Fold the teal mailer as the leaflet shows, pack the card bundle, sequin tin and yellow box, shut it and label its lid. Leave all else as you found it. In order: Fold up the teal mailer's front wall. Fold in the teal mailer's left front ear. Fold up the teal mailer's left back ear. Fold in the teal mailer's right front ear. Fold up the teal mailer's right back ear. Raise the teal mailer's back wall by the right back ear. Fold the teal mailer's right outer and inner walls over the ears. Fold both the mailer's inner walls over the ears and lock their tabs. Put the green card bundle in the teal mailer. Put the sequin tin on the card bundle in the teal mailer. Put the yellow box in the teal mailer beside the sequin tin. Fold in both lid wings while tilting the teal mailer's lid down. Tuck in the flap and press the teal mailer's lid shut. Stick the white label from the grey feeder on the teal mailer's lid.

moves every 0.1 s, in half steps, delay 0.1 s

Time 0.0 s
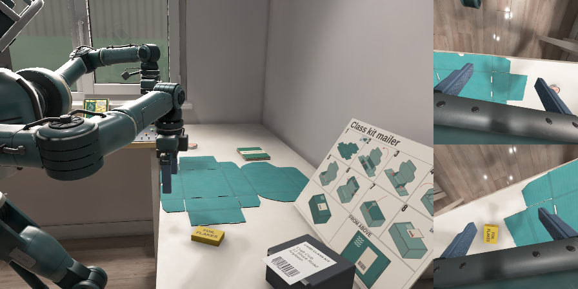C517 R472579437500600501500499600110e444535368 L441557538499600500500500600110e373511567

hold
R500496500 L500496500
R500486500e500486500 L500484500e500486500
R500470500e500470500 L500470500e500470500
R500458500e500458500 L500458500e500458500
R500450500e500454500 L500450500e499452498
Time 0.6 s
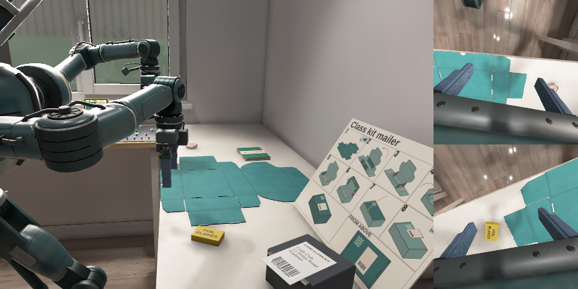C517 R472572437500600501500499600110e444529368 L441550538499600500500500600110e373505567

R500450500e500454500 L500450500e499454498
R500458500e500458500 L500458500e500460500
R500462500e500460500 L500462500e500460500
R500462500e500462500 L500462500e500460500
R500460500e500460500 L500460500e500460500
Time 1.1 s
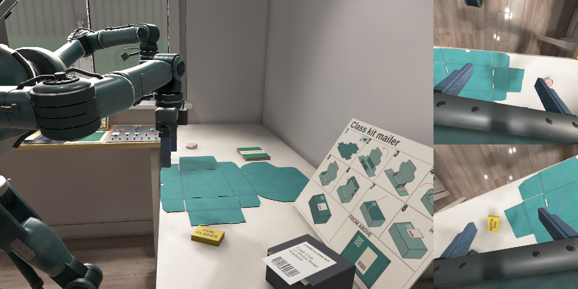C517 R472560437500600501500499600110e444518368 L441538538499600500500500600110e373493567

R500462500e500462500 L500462500e500462500
R500464500e500464500 L500464500e500464500
R500464500e500464500 L500464500e500464500
R500464500e500464500 L500464500e500464500
R500472500e500468500 L500472500e501468502
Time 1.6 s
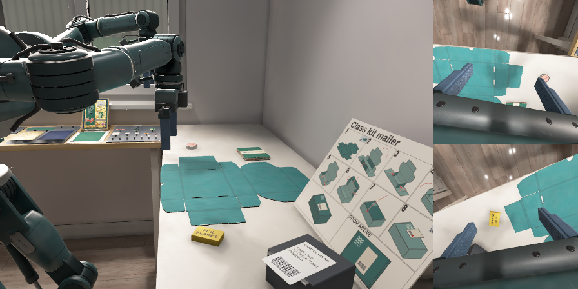C517 R472550437500600501500499600110e444507368 L441528538499600500500500600110e373482567

R500486500e499480498 L500486500e502480503
hold
hold
hold
hold
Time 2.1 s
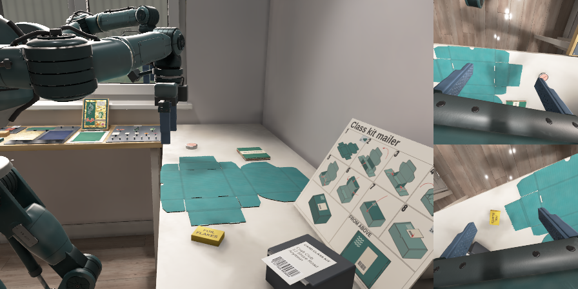C517 R472548437500600501500499600110e444505368 L441526538499600500500500600110e373480567

hold
B501502501
B503507503
B505513507
B507518510
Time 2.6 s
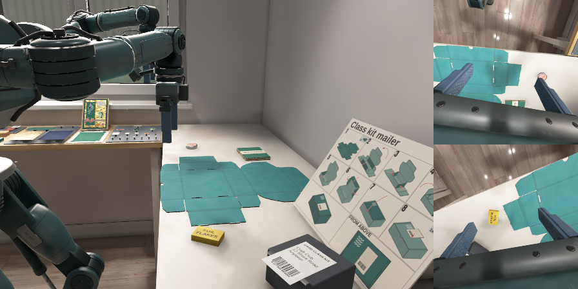C517 R473548441500600501499499600110e446505372 L441526542499600500499500600110e373480570

B509523512
B510528514
B511532516
B513534517
B513535518
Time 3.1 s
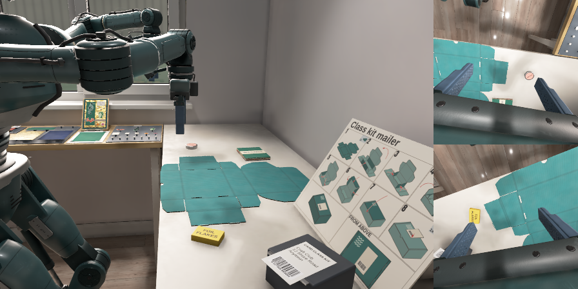C517 R478548464500600501493499600110e455505393 L441526563499600500493500600110e371480587

B513535518
B513534517
B512532516
B511529515
B509525514
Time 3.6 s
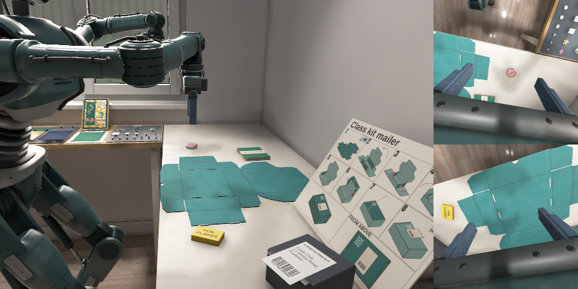C517 R482548490500600501487499599110e464505418 L439526586499600500487500599110e367480606

B508521511
B506515508
B504509505
hold
hold
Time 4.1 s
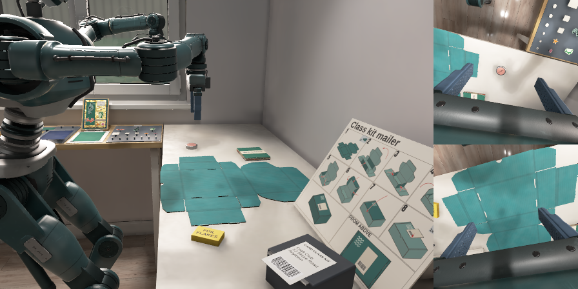C517 R484548501500600501484499599110e467505428 L438526596499600500484500599110e366480614

hold
hold
hold
hold
R498500501
R493502504502502503500
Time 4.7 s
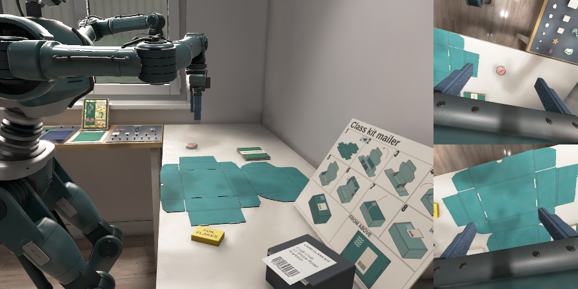C517 R484548501500600501484499599110e467505428 L438526595499600500484500599110e366480613

R487506510505502509500
R480508514509504511500e501502497
R472508519511508514500e501498497
R465508523514510520500e501504497
R457508530515510526500e500506496
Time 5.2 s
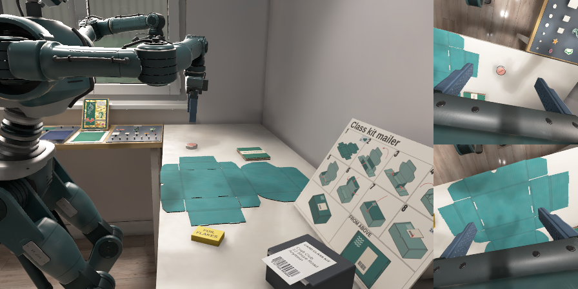C517 R478550504490599508489491599110e467506427 L438526596499600500484500599110e366480613

R452506533517514529500e501504497
R447502536518518534500e500512496
R443496541520522537500e499512491
R440490545520524542500e499508491
R440482545519528547500e499512491
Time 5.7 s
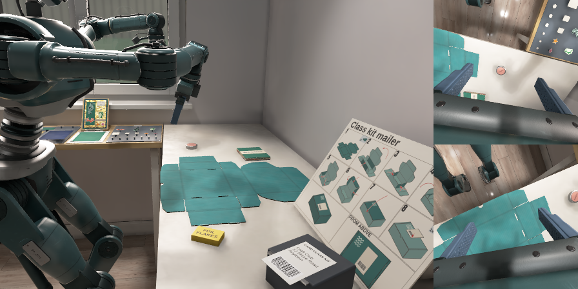C517 R464550515463589528511474596110e467508426 L438526596499600500484500599110e366480613

R442474548516532554500e499516494
R449466551514536559500e499514494
R459458552512540563500e498512489
R470450551509544567500e498516489
R483448550507546570500e498516489
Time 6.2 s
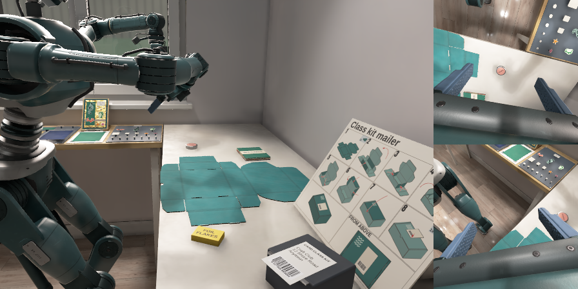C517 R450541528437555555555481581110e467512424 L438526596499600500484500599110e366480613

R501448548502548578500e497516488
R519452547497550581500e498520492
R537460543493552583500e496520486
R553472538491552587500e497520490
R568488532486552590500e497518490
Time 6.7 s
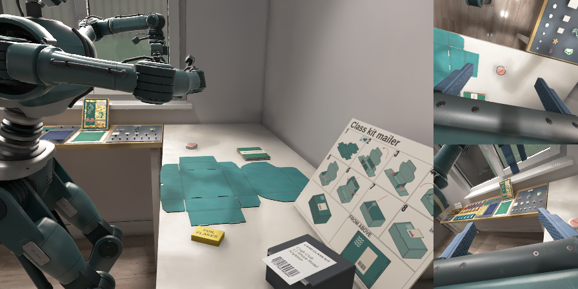C517 R454528541447510584580538546110e466516421 L438526596499600500484500599110e366480613

R580508525481552593500e496518489
R584532515479552594500e496520489
R585552506476552596500e496518489
R580576494471552596500e496518489
R573594482469550593500e495516487
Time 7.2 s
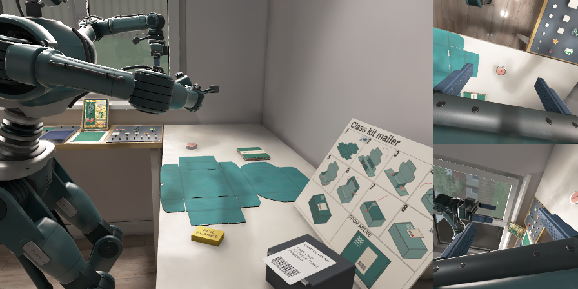C517 R477536546491502600525597501110e465521419 L438526596499600500484500599110e366480613

R563614469466552592500e496514486
R552628455460552589500e497510490
R533638438453552586500e497506488
R522624427452548572500e498502489
R513608420452542556500e499496491
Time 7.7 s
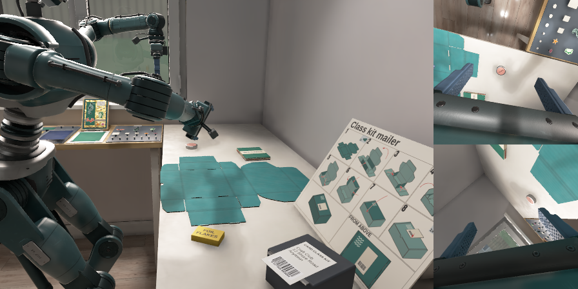C517 R490569534520545587440576475110e464523415 L438526596499600500484500599110e366480613

R504590416450536546500e500490493
R498572415451530536500e501488495
R496556414455524529500e502488496
R494542415456522524500e502486496
R493530418458520520500
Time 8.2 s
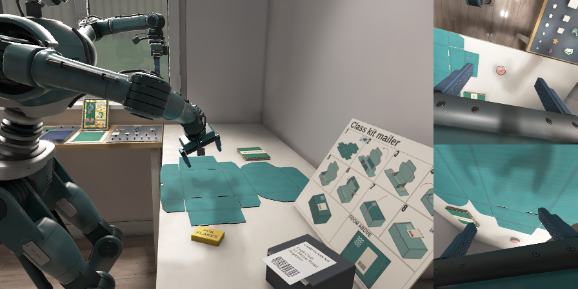C517 R491590511517584552410535473110e464520413 L438526596499600500484500599110e366480613

R491520422462516518500
R491514426464514517500
R491508433467512515500
R489502442472510512500e501494497
R489500451476508510500e500496496
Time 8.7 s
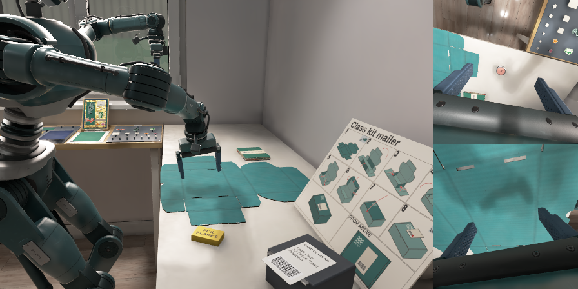C517 R488595491507598519403511479110e465516412 L438526596499600500484500599110e366480613

R491498457478506511500e501496502
R493496465482506508500
R494496474487504505500
R495496480490502503500
R496498489495502503500
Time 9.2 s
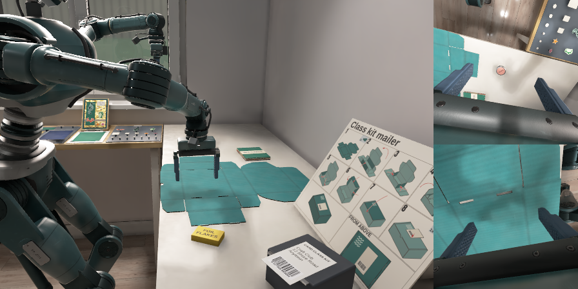C517 R486594481501600502401501483110e465515412 L438526596499600500484500599110e366480613

hold
hold
R500500500
hold
L501504502497500499500
L502510503496500498500
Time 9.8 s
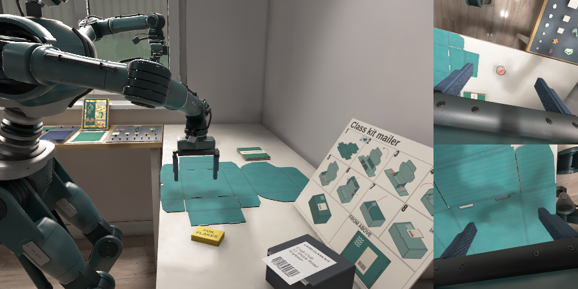C517 R486594480500600500401500484110e465515412 L438526596499600499484501599110e365481614

L501516506493498497500e495514503
L501522506491498496500e490516503
L503526505490500494500e490526506
L507532503487500494500e491534508
L507540500485500495500e493540509
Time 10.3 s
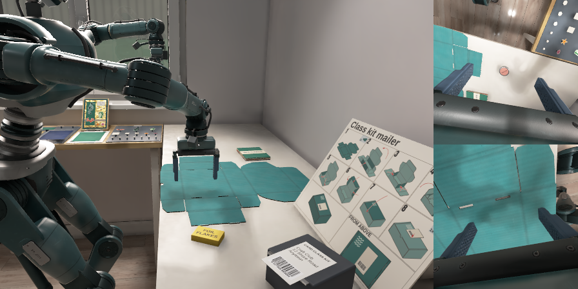C517 R486594480500600500401500484110e465515412 L439534597504599489483512598110e363487615

L511546498484502493500e495542508
L515552494483504491500
L520556486480506491500e502560508
L525562476480508491500e511560507
L529566467482510492500e517566506
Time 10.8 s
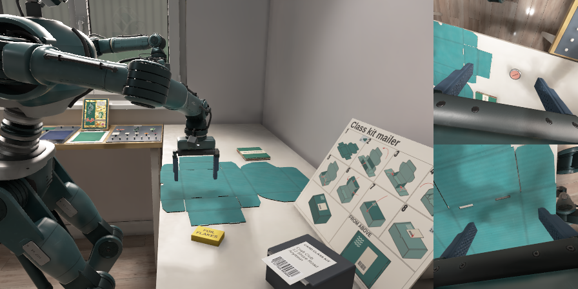C517 R486594480500600500401500484110e465515412 L443548594510596473489528595110e363502617

L533570457482514492500e529570502
L538572447482520492500e538568498
L542570433484526493500e550566494
L544570421489532493500e563564488
L545568411490536492500e571558483
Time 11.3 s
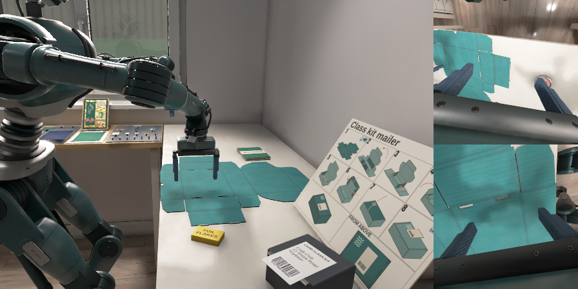C517 R486594480500600500401500484110e465515412 L454568578509589456511543590110e376521616

L544562402495538491500e577550477
L541556397499542491500e583542472
L538550396503546489500e587530467
L534544396506548490500e591518462
L528538402509548488500e590502460
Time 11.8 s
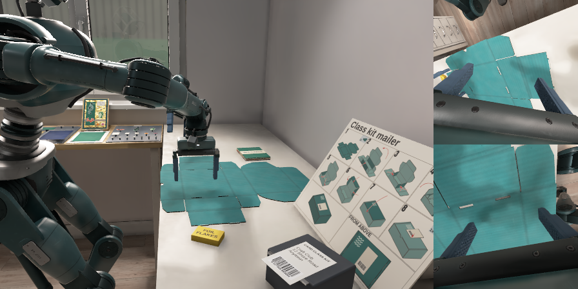C517 R486594480500600500401500484110e465515412 L465583550497589455550541576110e400531608

L524532411512548486500e587492458
L521528422517546485500e580486455
L518524433520544486500e576480452
L517522446520542486500e568472455
L518518459520540486500e561470454
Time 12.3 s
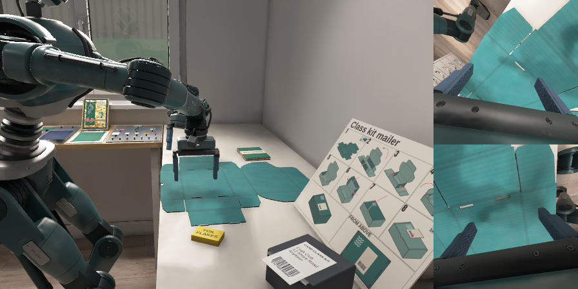C517 R486594480500600500401500484110e465515412 L471591530492596472583522551110e422526595

L518514468521538488500e553468457
L516512476521534488500e547468458
L517510485519530489500e537470464
L515506491517524490500e530472468
L513504495515520491500e522476475
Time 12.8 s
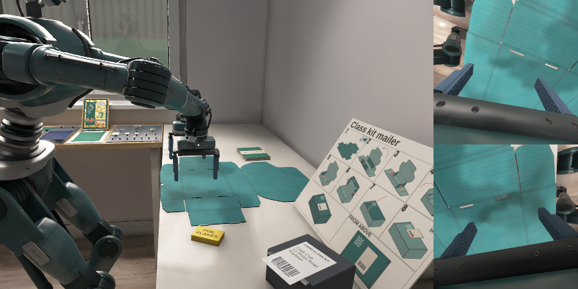C517 R486594480500600500401500484110e465515412 L476594524497600493597505525110e434518584

L512502497512516493500e517478481
L509500499509510495500
L504500500505506497500
hold
L501500502
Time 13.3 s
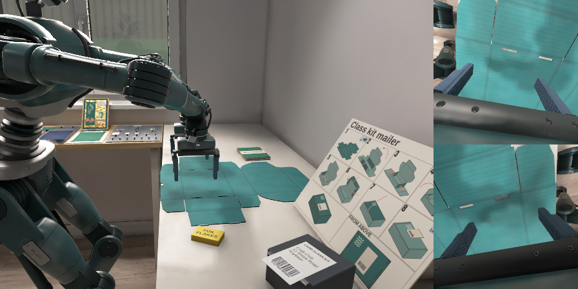C517 R486594480500600500401500484110e465515412 L479594524500600500599500516110e437515581

hold
hold
R502508499499500498460 L500508500500500500460
R502514499499500498460 L498516501501500502460
R500516500500500500460 L499518503501500502460
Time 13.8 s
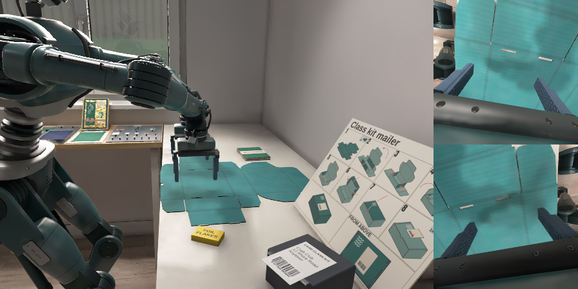C517 R486595480500600500401500484099e465516412 L478596525500600500599500516100e437516581

R502516499500500500460 L501518502500500500460
R502516499500500500460 L501518502498500501460
R500516500500500500460 L501518502498500501460
R500516500500500500460 L501516502500498500460
R502518499500500500460 L499518503500498500460
